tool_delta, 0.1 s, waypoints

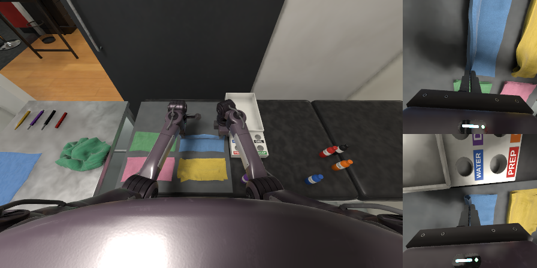R 107 684 407, 0 100 -7, 0 -7 -100, 2. L -101 684 410, 0 100 -8, 0 -8 -100, 2. Base. Camera 736, 0 85 52, 100 0 0

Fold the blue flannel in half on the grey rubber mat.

R500475517490500500498 L500476517491500500498 B500500500
